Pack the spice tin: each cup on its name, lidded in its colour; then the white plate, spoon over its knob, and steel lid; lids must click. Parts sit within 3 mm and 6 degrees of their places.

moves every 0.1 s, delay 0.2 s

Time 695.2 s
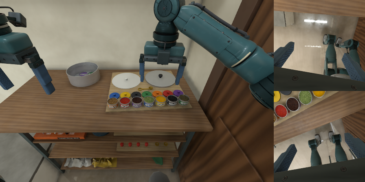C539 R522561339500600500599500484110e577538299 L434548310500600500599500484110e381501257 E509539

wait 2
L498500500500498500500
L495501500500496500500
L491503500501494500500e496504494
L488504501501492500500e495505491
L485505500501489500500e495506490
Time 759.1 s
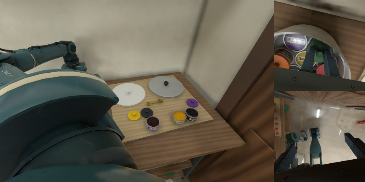C541 R599560222501600500557499418110e608529152 L418609392500600499598500519029e408542320 E555540

L501485500
L500474499
L500466499
L512468498
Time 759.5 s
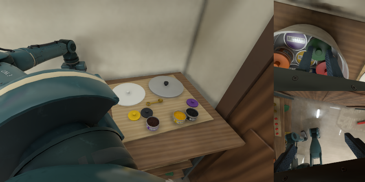C541 R599560222501600500557499418110e608529152 L419605392500600499598500519029e407540319 E555540

L532481495500499500500
L548492492
L554499491e504502507
L554502490500500500500e507504511
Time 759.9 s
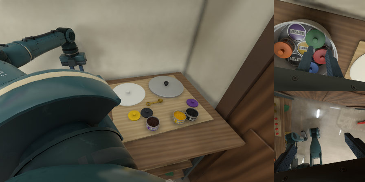C541 R599560222501600500557499418110e608529152 L430594390500600500598500519029e407539319 E555540

L554503490
L554504490
L554504490
L554505490500499500500
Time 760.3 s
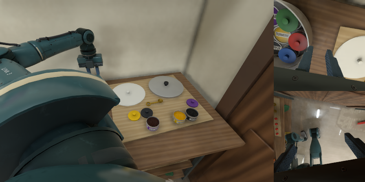C541 R599560222501600500557499418110e608529152 L453595386499600500598501519029e411539324 E555540

L554505491
L554505491
L554505490
L553506490
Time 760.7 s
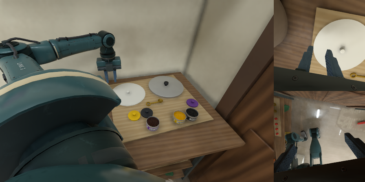C541 R599560222501600500557499418110e608529152 L476597382499600499598501521029e419539334 E555540

L554506491
L553506491
L553506490
L553507490
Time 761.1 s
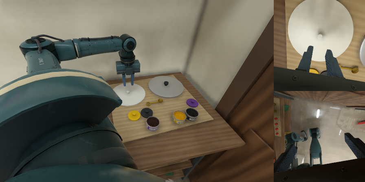C541 R599560222501600500557499418110e608529152 L499600377499600499598501520029e433540344 E555540

L554507491501500499500
L554507491e543501516
L553507490e547500514
L553506490500499500500
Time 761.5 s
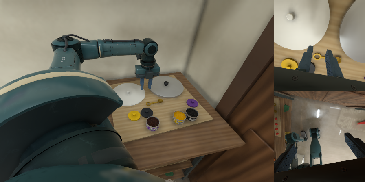C541 R599561222501600500557499418110e608529152 L522603373500600499598501521029e451542352 E555540

L553507490
L554507490
L553508490
L552508490501500499500
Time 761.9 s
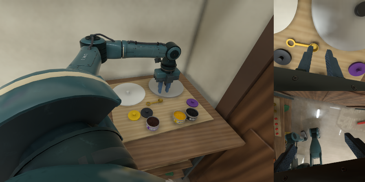C541 R599560222501600500557499418110e608529152 L542605370499600499598501522029e472543355 E555540

L550508491
L544507492
L537506493
L530505495e530500491
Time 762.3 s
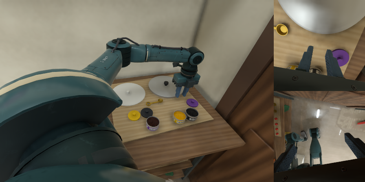C541 R599560222501600500557499418110e608529152 L565609365499600499598501522029e492546353 E555540

L522505497
L514503498
hold
L501500500
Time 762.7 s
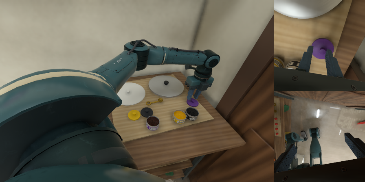C541 R599559222501600500557499418110e608529152 L575610363500600499598501522029e502546349 E555540

hold
hold
L500507500
L499513500
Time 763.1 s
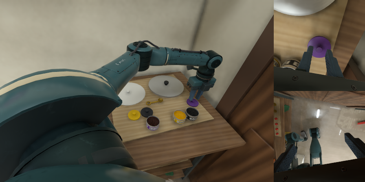C541 R599559222501600500557499418110e608529152 L576610363500600499598500522029e503546349 E555540

L499514499
L500509500
L500505500
hold
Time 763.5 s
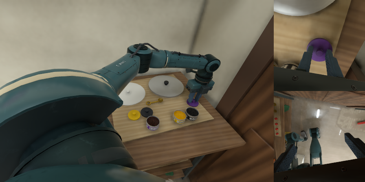C541 R599559222501600500557499418110e608529152 L575615363500600499598500522029e503548349 E555540

hold
L500501500500500500471
hold
hold
hold
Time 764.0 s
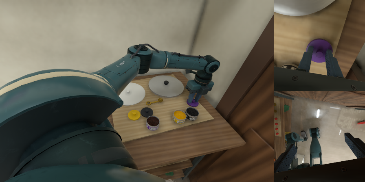C541 R599559222501600500557499418110e608529152 L575615363500600500598500522016e503548349 E555540

hold
hold
L500495500
L500486500
L495478497
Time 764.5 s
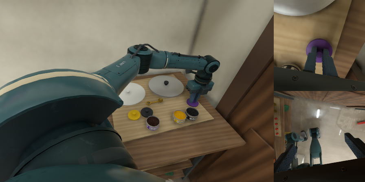C541 R599559222501600500557499418110e608529152 L575615363500600499598500522014e503548349 E555540

L485476492
L474478487
L464481481e462487512
L458484478
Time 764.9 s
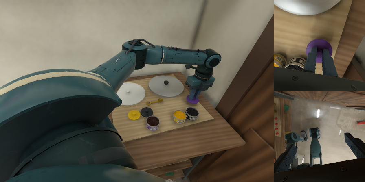C541 R599559222501600500557499418110e608529152 L570606360500600500598500522014e495544352 E555540

L456487477
L456488477
L455491477
L455493476
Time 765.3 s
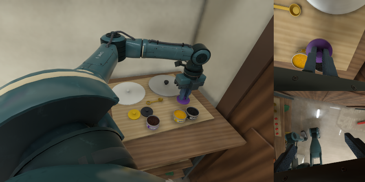C541 R599558222501600500557499418110e608529152 L552599350501600500598499521014e477540355 E555540

L455495476
L457497477e460497495
L459500479
L464503481
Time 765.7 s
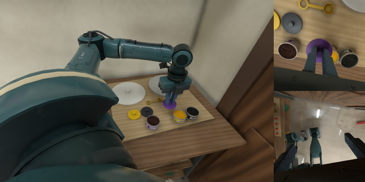C541 R599559222501600500557500418110e608529152 L531597339500600500598500522014e459540354 E555540

L470506484
L478507488
L485508492
L491507496
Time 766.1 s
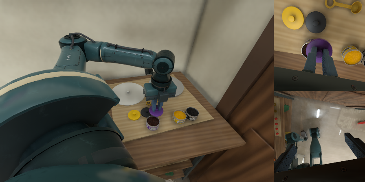C541 R599559222501600500557500418110e608529152 L519600333500600500598500522014e447541351 E555540

hold
hold
hold
L502503491
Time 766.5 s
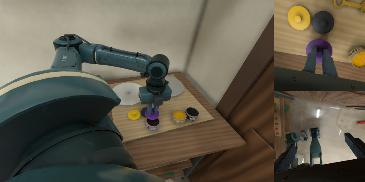C541 R599559222501600500557499418110e608529152 L518601333500600500598500522014e445541350 E555540

L504507484
L503510486
L502510494
L500509498
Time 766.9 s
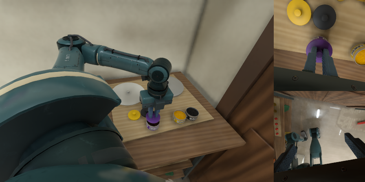C541 R599559222501600500557499418110e608529152 L519603328500600500598500522014e448542351 E555540

L500507500
L500506500
L500507500
L500508500
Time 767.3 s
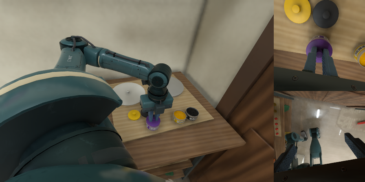C541 R599559222501600500557499418110e608529152 L519607328500600500598500522014e448543351 E555540

L500510500
L500510500
hold
hold
L500499500
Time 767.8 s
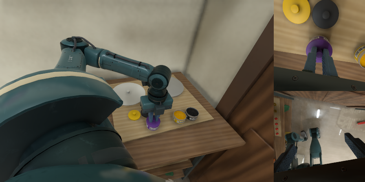C541 R599560222501600500557500418110e609529153 L519607328500600500598500522014e449543352 E555540

L500488500
L499472500
L496463501
L480468509
L463477518
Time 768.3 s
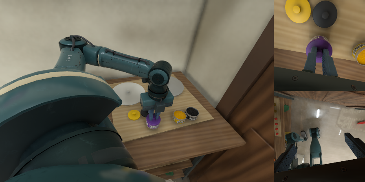C541 R599559222501600500557499418110e608529152 L519600328500600500598500521014e447541351 E555540

L453485522
L451489523
Re500500499 L451492523500501501500e451505462
L451492524e458508461
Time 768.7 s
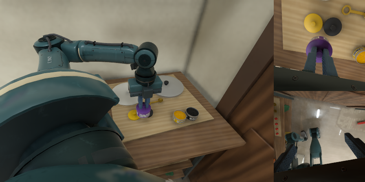C541 R599559222501600500557499418110e608529152 L503591335500600500598500522014e426540339 E555540

L450493524e464508460
L450494523
L451495523
L451495523499501500500
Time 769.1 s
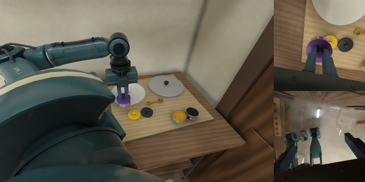C541 R599559222501600500557500418110e608529152 L482588345500600500598500521014e409543322 E555540

L450495524e484495470
L450496524e487491474
L450496524e491494479
L451496523e494500484
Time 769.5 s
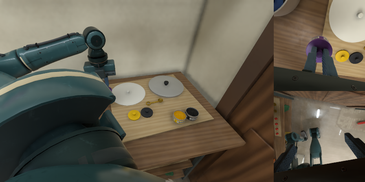C541 R599560222501600500557499418110e608529152 L458586356501600499598500520014e402541308 E555540

L451497523e495500487
L451498524e497498492
L450498524500501501500e499498497
L450498524e500500500
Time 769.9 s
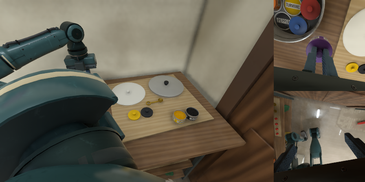C541 R599559222501600500557499418110e608529152 L440584365501600499598499520014e400541303 E555540

L451499523
L454500523
L460501521
L466502517
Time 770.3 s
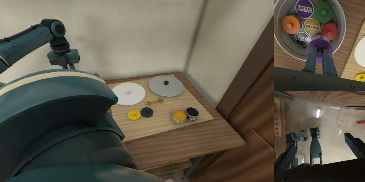C541 R599559222501600500557500418110e608529152 L416584376501600499598500519014e400540304 E555540

L474503513
L481503510
L490502506
hold
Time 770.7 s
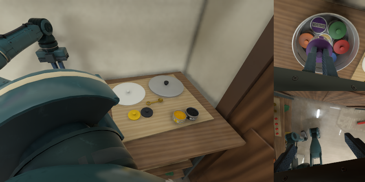C541 R599559222501600500557499418110e608529152 L404585382500600499598500519014e401539308 E555540

hold
hold
hold
L498507510
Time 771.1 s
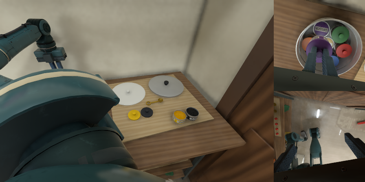C541 R599559222501600500557499418110e608529152 L404585382500600500598500519014e402539308 E555540

L497516518
L498525517
L498531510
L499533503
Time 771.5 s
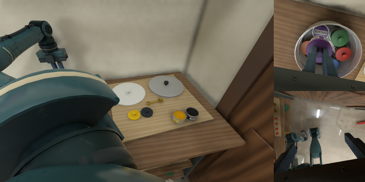C541 R599559222501600500557499418110e608529152 L403589387500600499598500519014e404540313 E555540

L500531501
L500525500500501500500
L500518500
L500512500
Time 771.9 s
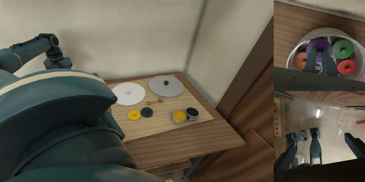C541 R599559222501600500557499418110e608529152 L403604389500600499598500519014e405543314 E555540

L500507500e501506501
L500505500
L500504500
hold
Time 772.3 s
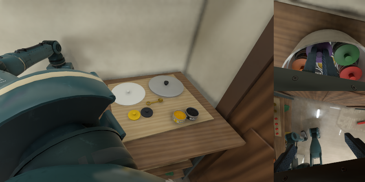C541 R599561222501600500557499418110e608529152 L403610389500600499598500518014e405547314 E555540

L500502500
hold
hold
L500500500
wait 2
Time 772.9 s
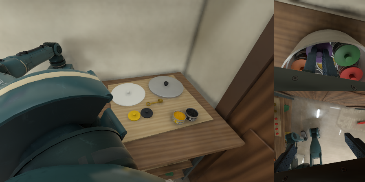C541 R599561222501600500557499418110e608529152 L402609389500600500598500518014e405547314 E555540

hold
L500501500500500500515
hold
hold
hold
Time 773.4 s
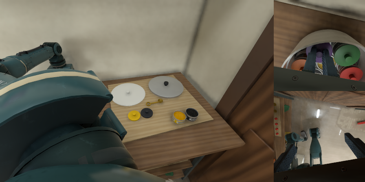C541 R599561222501600500557499418110e608529152 L402609389500600500598500518028e405547314 E555540

L500497500
L500489500
L500478500
L499469500
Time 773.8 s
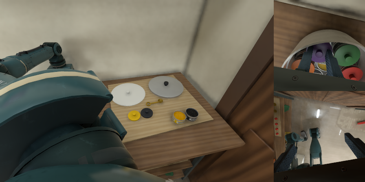C541 R599561222501600500557499418110e608529152 L402609388500600500598500518029e405546314 E555540

L506467497500499500500
L524475491
L539486485
L547495483
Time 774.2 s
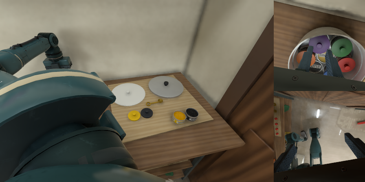C541 R599561222501600500557499418110e608529152 L407595387500600500598500519029e404543312 E555540

L549501481500499500500e497505493
L550503481
L550504481
L550505481
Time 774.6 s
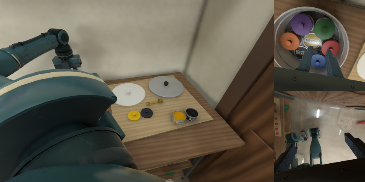C541 R599561222501600500557499418110e608529152 L427594379499600500598501520029e402544309 E555540

L550506482
L550507482e506503512
L550507481500499500500e507503514
L549506481e509501517
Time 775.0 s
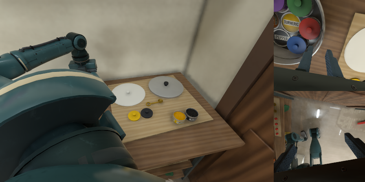C541 R599561222501600500557499418110e608530152 L445596372499600500598501520029e403544312 E555540

L549507481e511498520
L549508482e515500524
L549508482
L549508482500499499500
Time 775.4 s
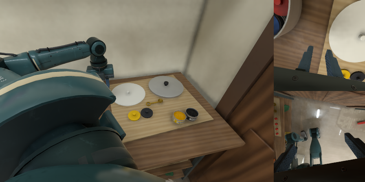C541 R599561222501600500557499418110e608529152 L469600363499600500598501521029e408544320 E555540

L549510482
L549511482
L548511482
L545511483
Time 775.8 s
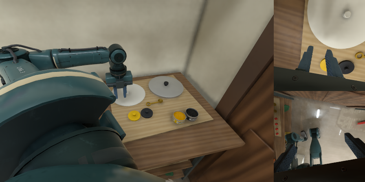C541 R599561222501600500557499418110e608529152 L490604356499600500598501522029e419542333 E555540

L541511485
L534511487
L528510490501500499500
L520509493
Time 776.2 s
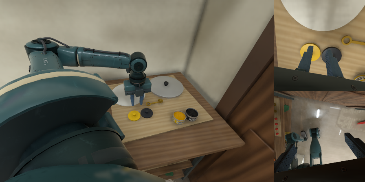C541 R599561222501600500557499418110e608529152 L507609349499600499598501522029e434541345 E555540

L513507495
L506503498
L502501499500500500500
hold
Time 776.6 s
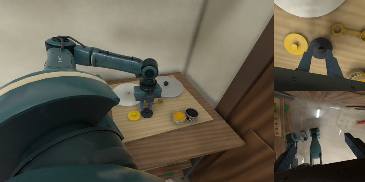C541 R599561222501600500557499418110e608529152 L513611347500600500598500522029e440542348 E555540

hold
L500507500
L501513499
L501513499
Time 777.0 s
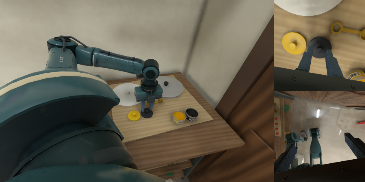C541 R599561222501600500557499418110e608529152 L514613346500600500598500522029e440542348 E555540

L500509500
L500505500
hold
L500501500
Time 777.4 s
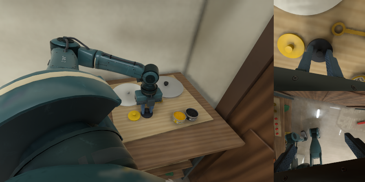C541 R599561222501600500557499418110e608529152 L514617346500600500598500522029e441542349 E555540

hold
L500501500500500500471
hold
hold
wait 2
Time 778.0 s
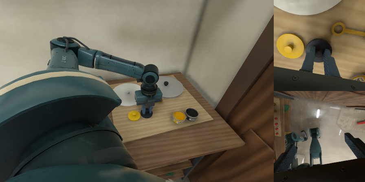C541 R599561222501600500557499418110e608529152 L514617346500600500598500522015e441542349 E555540

hold
L499499500
L500491500
L503480500
L514475500
L527476500
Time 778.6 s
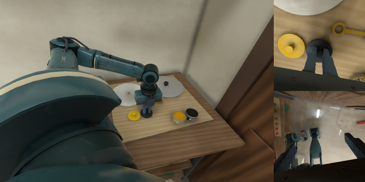C541 R599561222501600500557499418110e608529152 L514614346500600500598500522014e441542348 E555540

Re500500500 L542480500e541492514
L551484499e552489514
L555488499e555493512
Re499497499 L555491499e554495507
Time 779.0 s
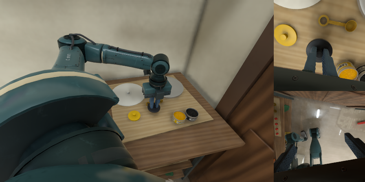C541 R599561222501600500557499418110e608529152 L530604346499600500598501522014e456539353 E555540

L552494498
L548496499
L541498499
L533502500
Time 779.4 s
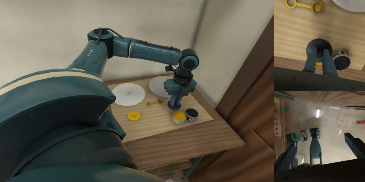C541 R599561222501600500557499418110e608529152 L552601345499600500598501522014e479537355 E555540

L524504500
L517505499
L509503500
hold
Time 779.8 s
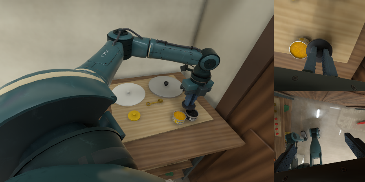C541 R599561222501600500557499418110e608529152 L562602345499600499598501522014e489538353 E555540

hold
hold
L502503491
L504507483
